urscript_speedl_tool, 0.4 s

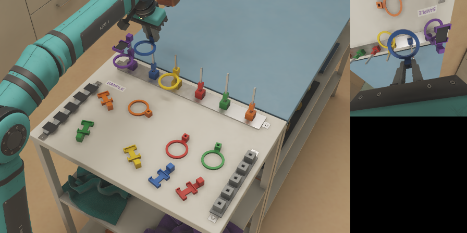R -76 891 1137, 14 97 21, -86 1 52, 16. Camera 1089, -1 74 67, 100 1 0

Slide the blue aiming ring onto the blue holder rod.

speedl(in_tool([-0.021, 0.020, -0.002, 0.01, 0.00, 0.01]), a=5)
rq_move(231)
